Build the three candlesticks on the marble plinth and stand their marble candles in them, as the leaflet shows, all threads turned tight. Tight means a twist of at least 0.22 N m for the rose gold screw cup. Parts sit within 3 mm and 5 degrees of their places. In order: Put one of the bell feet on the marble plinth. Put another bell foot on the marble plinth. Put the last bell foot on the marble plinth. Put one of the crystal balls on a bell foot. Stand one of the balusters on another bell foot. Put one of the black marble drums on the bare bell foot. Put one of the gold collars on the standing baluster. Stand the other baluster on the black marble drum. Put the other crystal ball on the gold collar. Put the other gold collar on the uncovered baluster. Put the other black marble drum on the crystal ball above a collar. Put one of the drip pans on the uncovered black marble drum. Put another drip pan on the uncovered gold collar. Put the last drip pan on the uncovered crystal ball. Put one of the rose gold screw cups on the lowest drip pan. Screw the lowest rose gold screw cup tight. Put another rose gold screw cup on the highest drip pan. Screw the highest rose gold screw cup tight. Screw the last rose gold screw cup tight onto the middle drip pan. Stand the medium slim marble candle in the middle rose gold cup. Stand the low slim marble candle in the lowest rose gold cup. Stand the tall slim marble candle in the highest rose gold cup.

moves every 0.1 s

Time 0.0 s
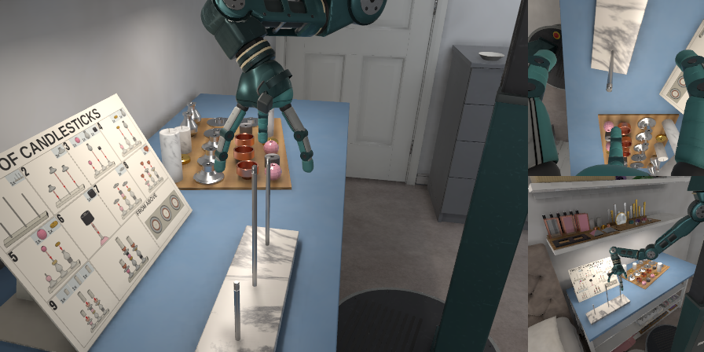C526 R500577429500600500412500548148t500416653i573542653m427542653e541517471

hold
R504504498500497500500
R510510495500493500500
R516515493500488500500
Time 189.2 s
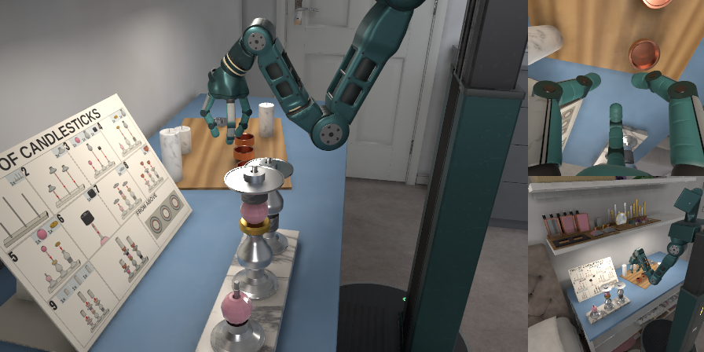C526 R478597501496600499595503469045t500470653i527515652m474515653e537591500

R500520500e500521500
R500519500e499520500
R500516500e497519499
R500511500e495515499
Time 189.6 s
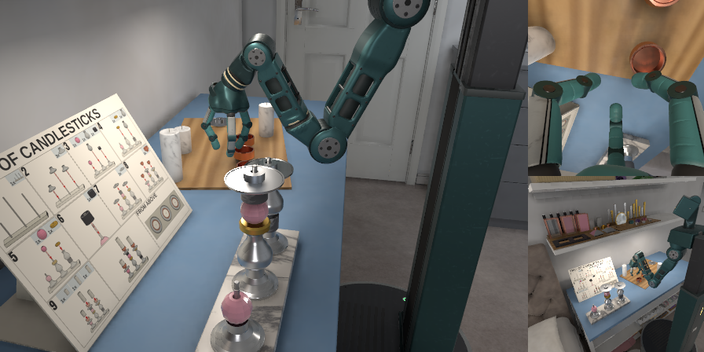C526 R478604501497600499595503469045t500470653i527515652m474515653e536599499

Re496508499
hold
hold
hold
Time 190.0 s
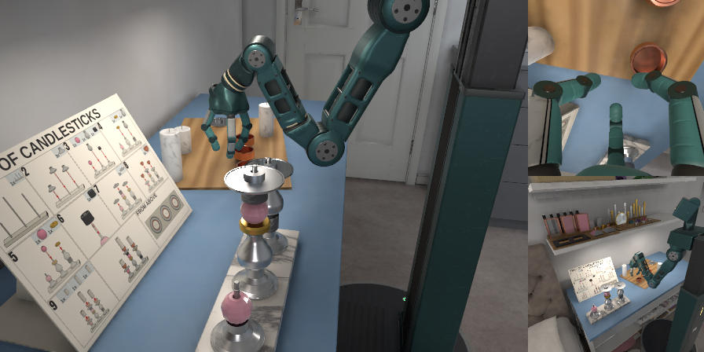C526 R478605501496600500595503469045t500470653i527515652m474515653e535601499

hold
R498501514501504500500
R497501530501508500500
R496499543500511500500
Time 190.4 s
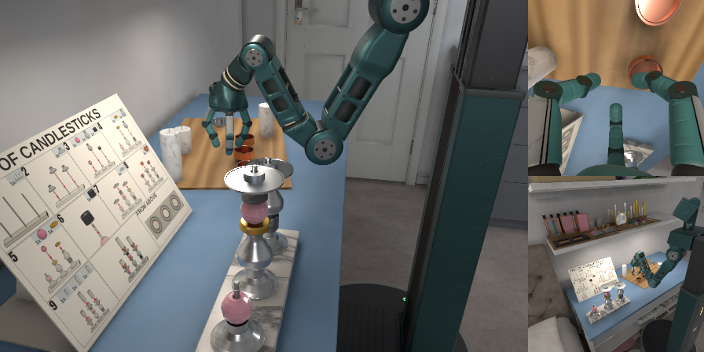C526 R477605509497600500592503462045t500470653i527515652m474515653e535601501

R495498550500513500500
R494497553500514500500
R494497554501514500500
R494498554501514500500
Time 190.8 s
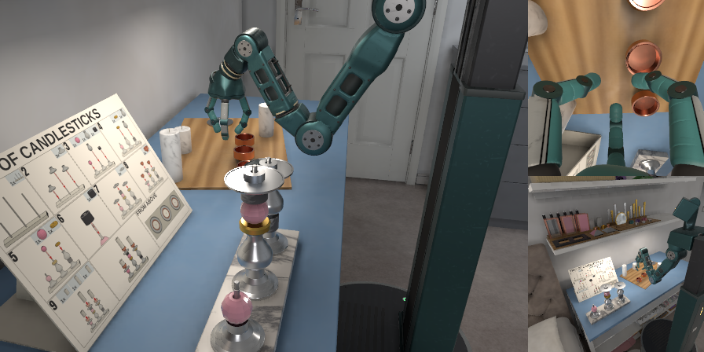C526 R475604531497600501583503444045t500469653i527515652m474515653e531599510

R493498554501514500500
R492499554500514500500
R492500554500513500500
R492501553501513500500
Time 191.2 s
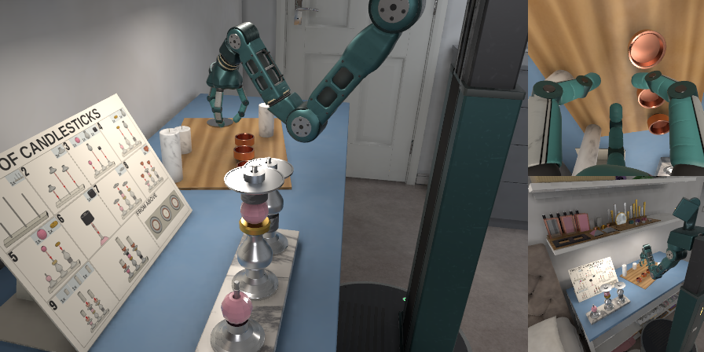C526 R471604554498600501570502429045t500469653i527515652m474515653e527595521

R492501552501512499500
R492502553500512499500
R491503554500512500500
R491505554501512500500
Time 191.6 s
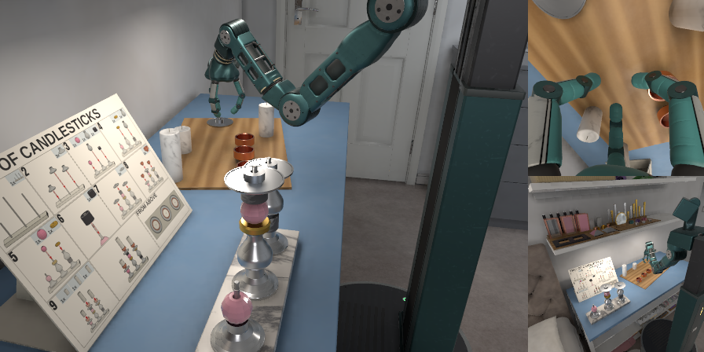C526 R468605577499600500557501418045t500469653i527515652m474515653e523588532

R490506553501511500500
R490508552500511500500
R490511552500510500500
R491515550501509500500
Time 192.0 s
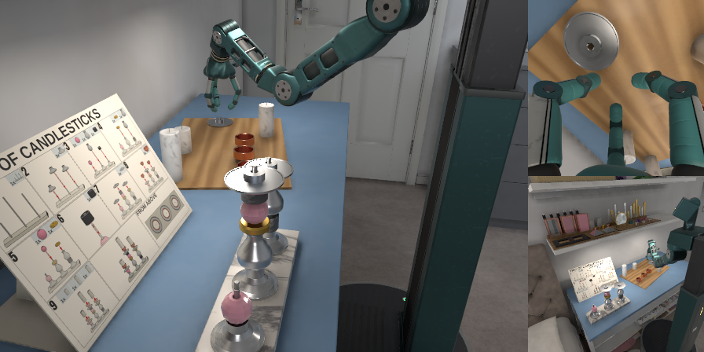C526 R464609599500600500544500410045t500469653i527515652m474515653e519578543

R492519544501508500500
R493522531501506501500
R495521517501503501500
R498513506
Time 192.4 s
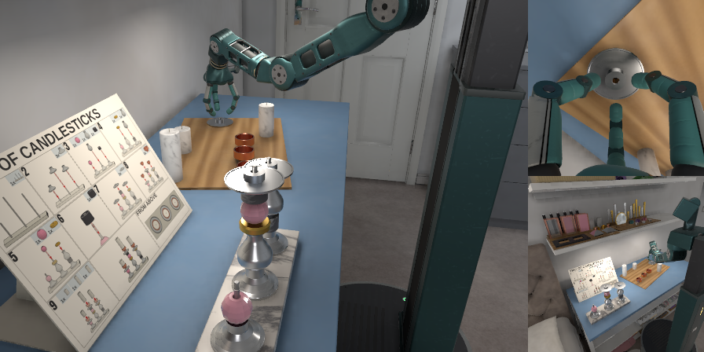C526 R462617611500600500537500407045t500469653i527515652m474515653e517570550

hold
hold
R499506499500501500500
R499511498t500501500i499499500m501499500
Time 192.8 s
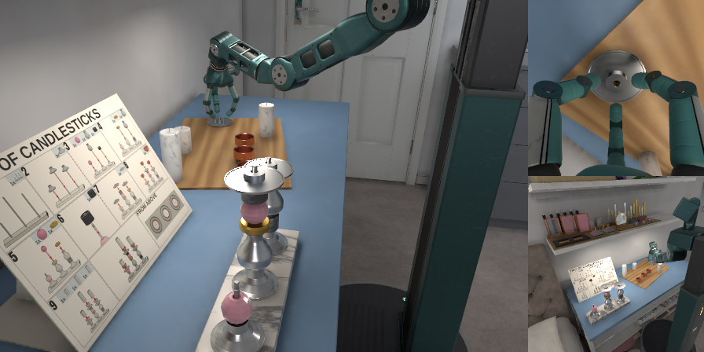C526 R462619611500600500536500407045t500469653i527515652m474515653e517570550

R499511498t500504499i497498499m504497498
R500510499t500502500i499499500m502499500
R500509500t500507500i495497500m506496500
R500508500t500510501i491495501m508495501
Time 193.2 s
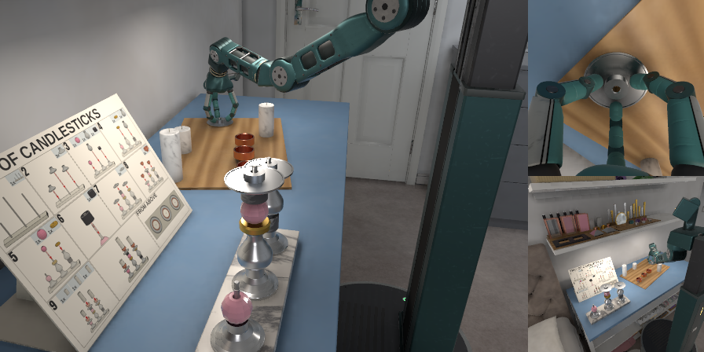C526 R462623610500600500536500407036t500474652i524514652m478513652e517571550

Rt500504499i496498499m504498499
R500501500t500501500i499500500m501499500
Rt500504498i496498498m504498498
Rt500510497i490494496m510494496
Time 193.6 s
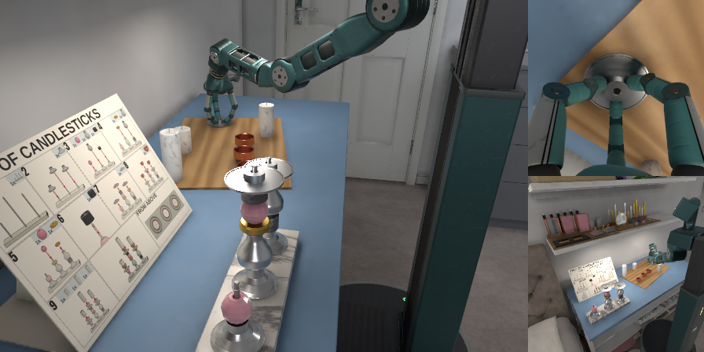C526 R462624610500600500536500407028t500478652i521512652m481511652e517571550

R500498500t500512496i487492495m513493495
R500486499
R499472497501499501500t500509496
R499459489501498501500
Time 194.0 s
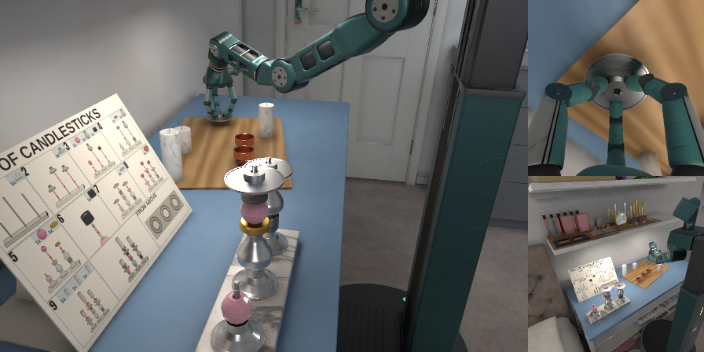C526 R462616609499600501537501407026t500480652i520511652m482510652e517571549

R499454479501496501500t500510496i487493494m512493494
R498454469502494502500t500511495i485492493m514492493
R498460460502492503500t500513495i484491492m516491492
R499467454502491503500t500513494i483490491m516491491
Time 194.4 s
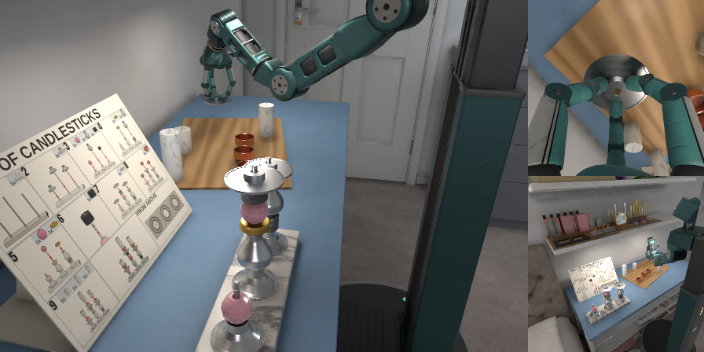C526 R461598596495600504545506411026t500480652i519511652m482510652e516575544

R498472451503490503500
R497477449503490503500
R497480448502489503500
R498483447502488503500
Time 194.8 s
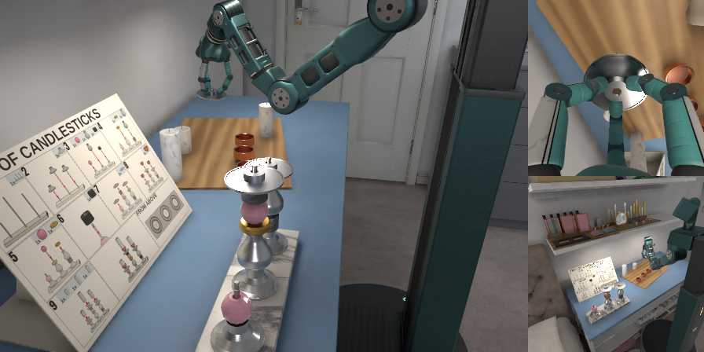C526 R460589575489599508557512419025t500480652i519511652m482510652e516581535

R498485446502488503500
R497486444502488503500
R497488444501487503500
R497489445501487503500
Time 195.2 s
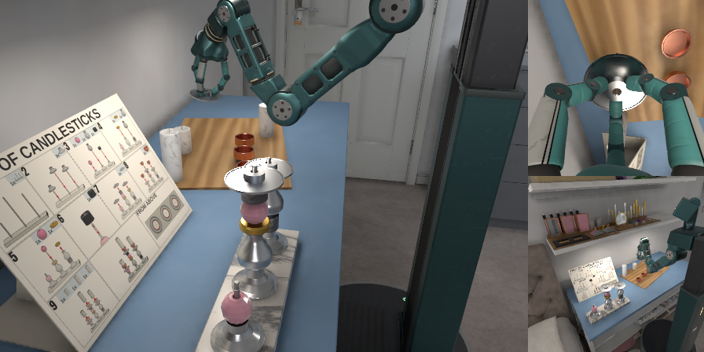C526 R459583552483598508570518431025t500480652i519511652m482510652e515585524

R497491447501487503500
R497491447500487503500
R498492446500486502500
R497493445500486502500
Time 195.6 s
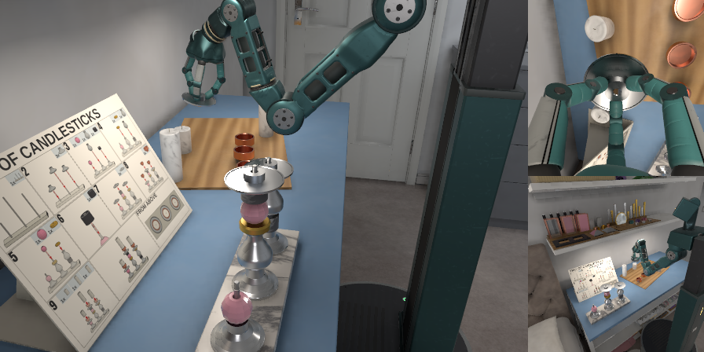C526 R458580529478597506581522446025t500480652i519511652m482510652e514587513

R497495445500486501500
R497495445499486501500
R497496445499486500500
R497496445499487500500
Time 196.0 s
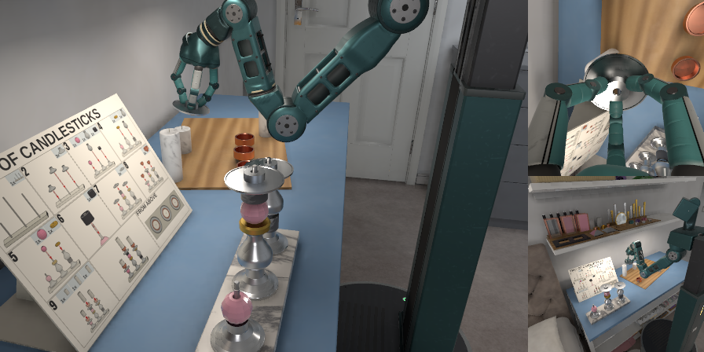C526 R456578506476597501590523464025t500480652i519511652m482510652e513586501

R497497445500487500500
R497498445500486499500
R496498445500486498500
R496498445499486498500
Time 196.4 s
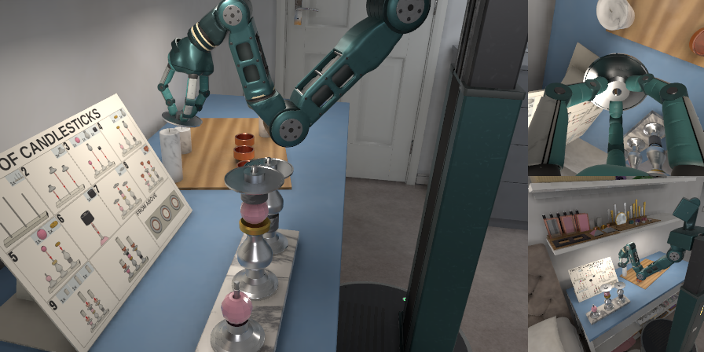C526 R455577482478598497596521482025t500480652i519511652m482510652e512585489

R497498445499487498500
R497498446500487499500
R497498446500488499500
R498499446500488498500
